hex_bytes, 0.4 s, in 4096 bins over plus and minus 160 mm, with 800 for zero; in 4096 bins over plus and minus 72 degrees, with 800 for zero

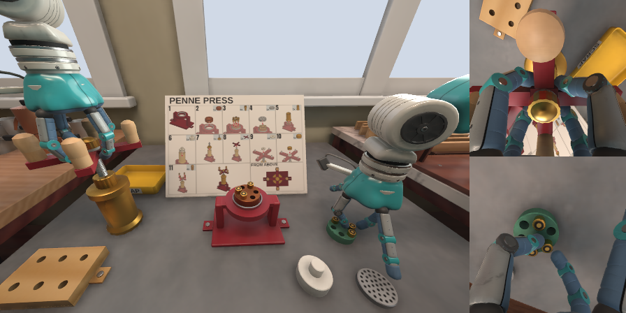R 245 274 220, 1 100 0, 100 -1 -8, 15, tips 0 -14 123, 96 0 108, 0 14 123, -96 0 109. L -257 126 254, 1 100 0, -97 1 22, 29, tips 0 19 122, 23 0 122, 0 -23 122, -19 0 121. Base. Head 0 28. Camera 307, 0 47 88, 100 0 0

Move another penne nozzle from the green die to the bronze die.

80380180E800800800F188008358008008008008007BF800800800800800800800800800800E3B800800800800800800800800800800800800800800800800800
